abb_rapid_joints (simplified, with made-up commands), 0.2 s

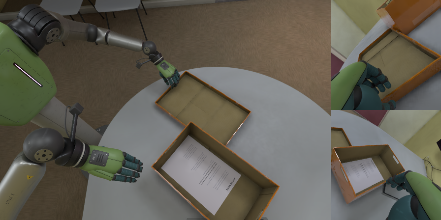R joints 74 23 -61 107 52 -92 49, 541 0 354, 0 0 -100, 92 38 0, 96, tips 15 -12 123, 21 106 124, 4 106 125, -13 107 122, -28 104 102. L joints -27 37 25 101 73 -42 -39, 402 477 43, 25 -6 -97, -94 21 -25, 24, tips 15 -27 124, 21 -66 125, 4 -66 125, -12 -66 122, -28 -68 109. Camera 749 7 918, -29 33 -90, 84 53 -8
T_ROB_R: MoveAbsJ [74.5,22.7,-61.5,106.5,51.8,-91.9,48.5], v10, fine, tool0;
T_ROB_R: g_MoveTo 96.0;
T_ROB_R: Set_thumb [14.9,-12.0,123.1];
T_ROB_R: Set_index [21.1,105.6,124.3];
T_ROB_R: Set_middle [3.9,106.3,125.3];
T_ROB_R: Set_ring [-12.6,106.7,121.6];
T_ROB_R: Set_little [-28.2,104.3,102.2];
T_ROB_L: MoveAbsJ [-27.2,37.1,24.6,100.8,73.0,-42.0,-39.1], v10, fine, tool0;
T_ROB_L: g_MoveTo 24.1;
T_ROB_L: Set_thumb [15.2,-27.0,124.3];
T_ROB_L: Set_index [20.9,-65.8,125.5];
T_ROB_L: Set_middle [4.1,-66.3,125.1];
T_ROB_L: Set_ring [-12.4,-66.1,121.7];
T_ROB_L: Set_little [-27.9,-68.0,109.2];

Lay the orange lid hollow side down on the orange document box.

T_ROB_L: MoveAbsJ [-26.4,36.4,23.3,98.8,73.6,-40.9,-41.5], v80, fine, tool0;
T_ROB_L: g_MoveTo 16.2;
T_ROB_L: Set_thumb [15.2,-31.0,124.3];
T_ROB_L: Set_index [20.9,-60.8,125.5];
T_ROB_L: Set_middle [4.1,-61.3,125.1];
T_ROB_L: Set_ring [-12.4,-61.1,121.7];
T_ROB_L: Set_little [-27.9,-63.1,109.2];
